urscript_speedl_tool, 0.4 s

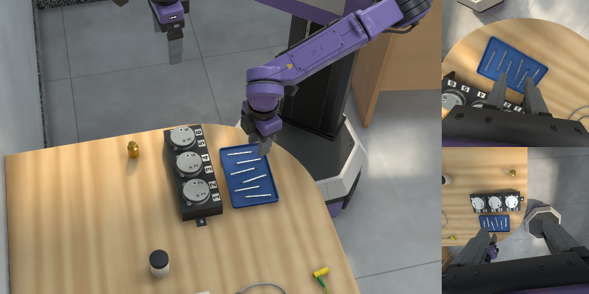R -97 959 1001, 0 100 0, -36 0 93, 94. L 109 1200 914, 1 100 0, 50 0 -87, 32. Camera 1323, 1 80 60, 100 -2 0

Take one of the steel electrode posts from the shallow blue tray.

speedl(in_tool([-0.001, -0.001, 0.000, 0.00, 0.01, -1.87]), a=5) # right
rq_move(0) # right
speedl(in_tool([-0.033, -0.029, 0.118, 0.00, -0.01, 0.37]), a=5) # left
rq_move(169) # left
